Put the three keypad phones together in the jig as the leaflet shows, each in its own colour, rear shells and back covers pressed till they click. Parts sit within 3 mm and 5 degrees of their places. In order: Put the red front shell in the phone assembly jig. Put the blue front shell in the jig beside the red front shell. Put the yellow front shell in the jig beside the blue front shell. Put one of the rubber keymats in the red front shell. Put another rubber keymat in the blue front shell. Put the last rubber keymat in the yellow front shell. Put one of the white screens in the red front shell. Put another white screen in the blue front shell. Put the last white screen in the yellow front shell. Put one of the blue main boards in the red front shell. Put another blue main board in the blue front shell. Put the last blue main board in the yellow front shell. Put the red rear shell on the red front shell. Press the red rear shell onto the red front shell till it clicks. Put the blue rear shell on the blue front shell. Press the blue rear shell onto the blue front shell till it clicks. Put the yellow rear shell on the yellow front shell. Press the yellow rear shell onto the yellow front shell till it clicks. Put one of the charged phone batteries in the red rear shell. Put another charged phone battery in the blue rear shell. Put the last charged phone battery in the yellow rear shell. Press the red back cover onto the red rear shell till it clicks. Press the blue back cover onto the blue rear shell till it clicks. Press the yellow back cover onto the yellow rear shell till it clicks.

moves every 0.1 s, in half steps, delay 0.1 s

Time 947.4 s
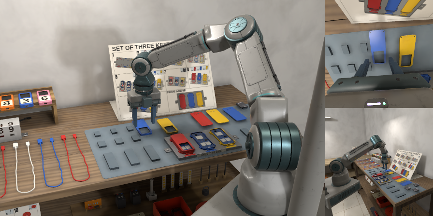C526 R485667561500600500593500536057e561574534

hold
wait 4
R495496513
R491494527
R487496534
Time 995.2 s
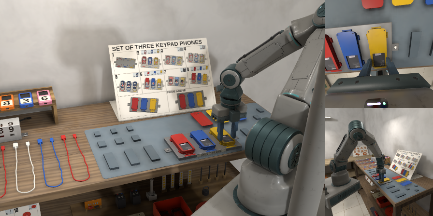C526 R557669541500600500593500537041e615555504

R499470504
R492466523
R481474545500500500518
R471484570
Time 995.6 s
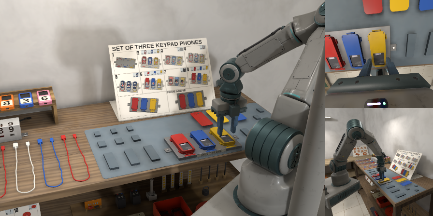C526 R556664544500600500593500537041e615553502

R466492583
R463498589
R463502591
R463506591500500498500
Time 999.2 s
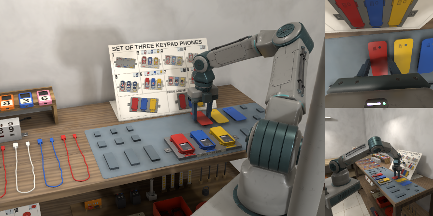C526 R539672586500600500593500537050e598578531

R482454454
R471460427
R461472407
R455484394
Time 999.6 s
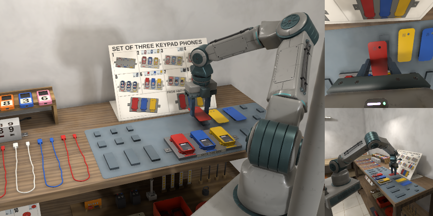C526 R535664575500600500593500537050e598570526

R453492391
R456498390
R457504392
R458510398500500502500
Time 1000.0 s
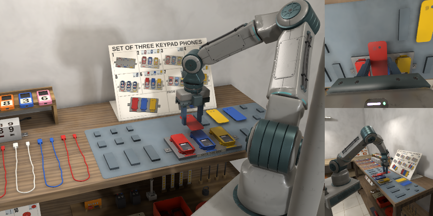C526 R526662553501600500593499537050e595560520

R462514409
R469514429
R477514449
R489514473
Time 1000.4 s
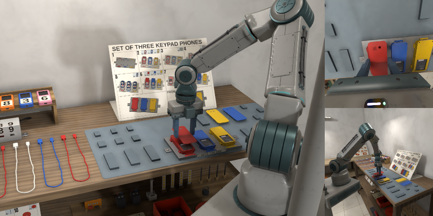C526 R520665536500600500593500537050e589555518

R496512489
hold
hold
hold
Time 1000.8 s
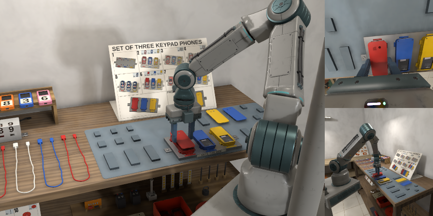C526 R519667534500600500593500537050e587555518

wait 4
R500506500
R500514500
R500516500
R500512500
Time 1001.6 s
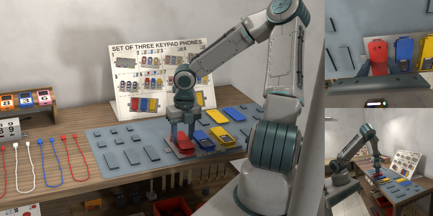C526 R519668534500600500593500537050e587555519

R500510500
R500510500
R500512500
R500516500
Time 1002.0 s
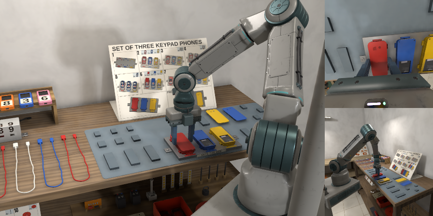C526 R519670534500600500593500537050e586556520

R500520500
R500522500
hold
hold
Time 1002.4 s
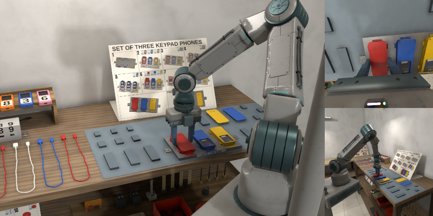C526 R519670534500600501593500537050e586556520

hold
R500508500
R500498498
R500498498
R500498498498500500510
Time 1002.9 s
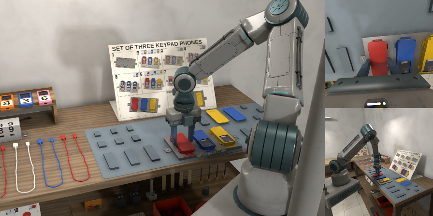C526 R519670534500600500593500537050e586556520

R500498500500500500508
hold
hold
hold
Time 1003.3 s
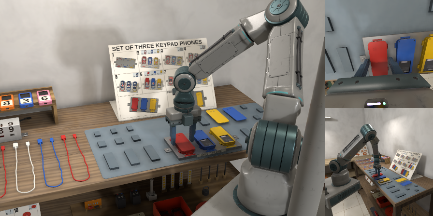C526 R519670534500600500593500537058e586556520

hold
R500484500
R503470505
R519466520
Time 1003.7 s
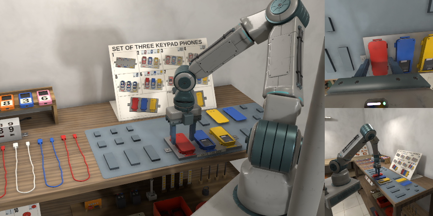C526 R519668534500600500593500537058e587556519

R535472541
R554482561
R563488575500498500500
R571494578
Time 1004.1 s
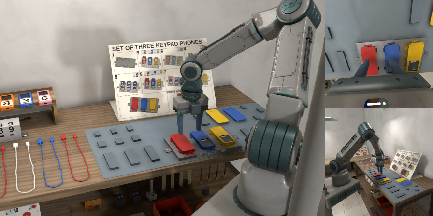C526 R526663543500600500593500537058e593554516

R572496581
R570500580
R570500580500498500500
R570502580
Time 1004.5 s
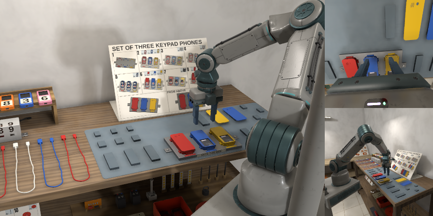C526 R540662559500600500593500538058e603559516

R572504581
R570506580500500498500
R568508580500498498500
R569508578
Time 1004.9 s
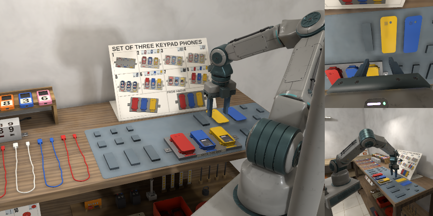C526 R554663576500600500592500539058e610566518

R569510578
R566510573
R558512568
R547512554
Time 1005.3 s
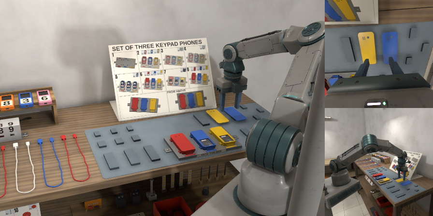C526 R568665591500600500592500539058e613575522

R533512539
R518510522
R507510507
R500506500500498500500
